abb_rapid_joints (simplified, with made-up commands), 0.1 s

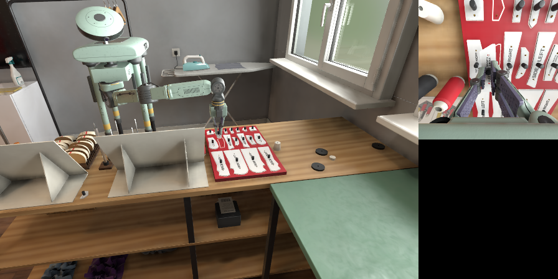R joints -39 104 -97 46 -74 96 -97, 546 596 92, -1 -1 -100, -2 100 -1, 9. Torso joints 552. Base. Camera 1655 455 666, -87 7 -49, 10 99 -4
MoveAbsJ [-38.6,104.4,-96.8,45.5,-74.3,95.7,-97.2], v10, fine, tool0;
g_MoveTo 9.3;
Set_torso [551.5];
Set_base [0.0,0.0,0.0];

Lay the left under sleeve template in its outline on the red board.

MoveAbsJ [-41.2,101.9,-97.9,41.1,-75.8,93.8,-99.3], v200, fine, tool0;
g_MoveTo 0.3;
Set_base [0.0,-0.1,0.0];
